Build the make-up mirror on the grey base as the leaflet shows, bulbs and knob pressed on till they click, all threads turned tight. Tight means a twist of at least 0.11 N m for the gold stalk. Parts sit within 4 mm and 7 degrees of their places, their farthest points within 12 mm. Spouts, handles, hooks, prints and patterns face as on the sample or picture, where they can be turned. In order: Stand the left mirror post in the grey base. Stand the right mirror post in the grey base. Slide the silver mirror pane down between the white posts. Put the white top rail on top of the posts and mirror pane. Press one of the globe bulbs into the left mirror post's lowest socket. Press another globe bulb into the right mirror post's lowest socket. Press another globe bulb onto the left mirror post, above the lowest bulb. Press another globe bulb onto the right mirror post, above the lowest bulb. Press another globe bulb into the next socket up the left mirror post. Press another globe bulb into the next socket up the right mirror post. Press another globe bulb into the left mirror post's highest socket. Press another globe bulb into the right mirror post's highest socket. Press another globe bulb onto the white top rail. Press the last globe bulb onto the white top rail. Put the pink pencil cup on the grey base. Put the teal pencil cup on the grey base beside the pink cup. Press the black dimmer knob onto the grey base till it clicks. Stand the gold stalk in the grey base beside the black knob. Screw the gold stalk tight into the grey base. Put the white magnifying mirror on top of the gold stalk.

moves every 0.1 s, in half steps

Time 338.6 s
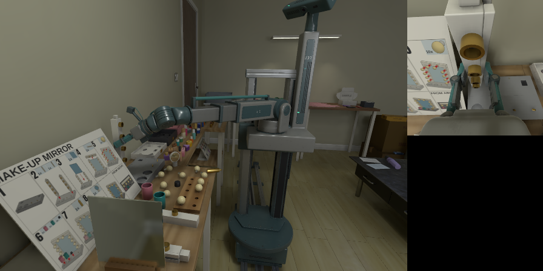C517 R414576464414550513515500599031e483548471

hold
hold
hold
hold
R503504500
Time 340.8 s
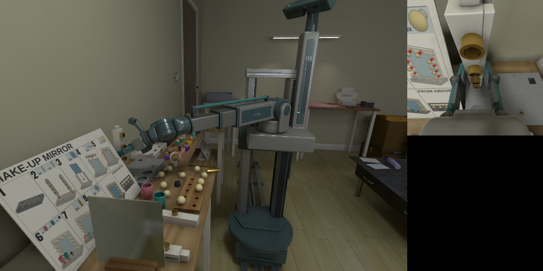C517 R414586464414549513515500599031e483558471

R499502499500500497510
R500502500499500499509
hold
hold
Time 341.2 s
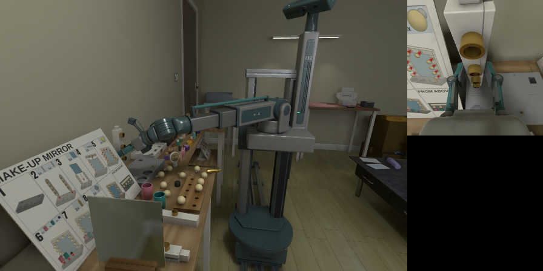C517 R414587464414550513515501599040e483558471

R503498500
R511492498
R524486494501500499500
R544478486500500494500
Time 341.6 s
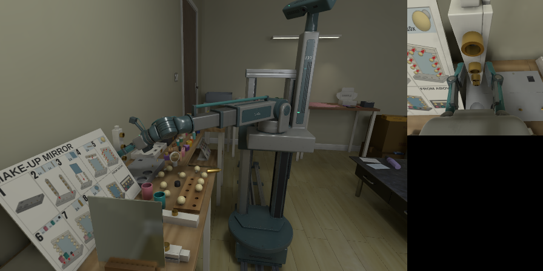C517 R416585463414550513515500599040e484557471

R559474476499500490500
R564482452495502474500
R561496428492502459500
R560512394490500439500
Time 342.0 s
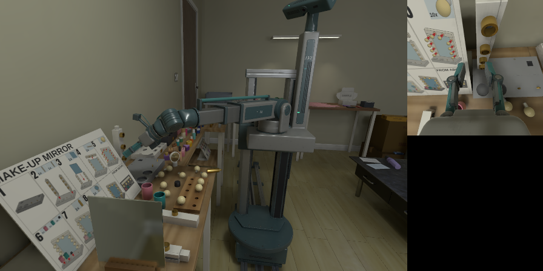C517 R427583455424564512516501599040e490549466

R562522372488500424500
R569526356485500416500
R572526350486500410500
R573526346484500409500
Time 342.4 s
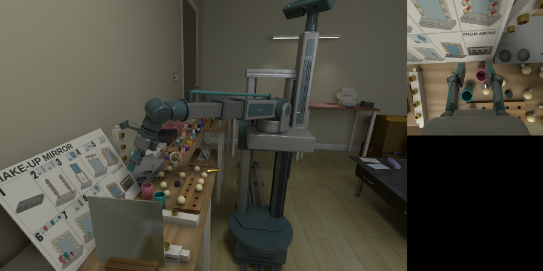C517 R438587431462592506516501599040e480538447

R572526347484500409500
R572528347486500410500
R573532349485500413500
R572536350487500417500
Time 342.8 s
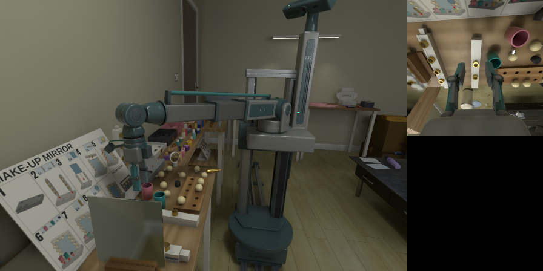C517 R451592405512599497517501599040e464537427

R569542353488500422500
R566548356488500427500
R563556361489500434500
R556560378491502449500
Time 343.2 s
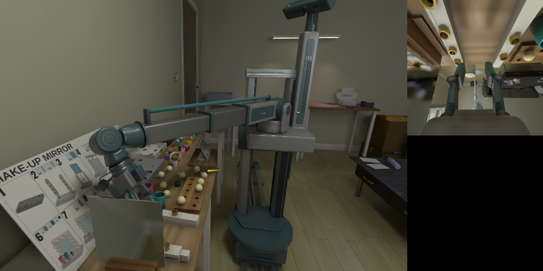C517 R462600381550586492517500599040e452549406

R547558397493502460500
R533548426495502474500
R521534451496500484500
R511520474498500491500
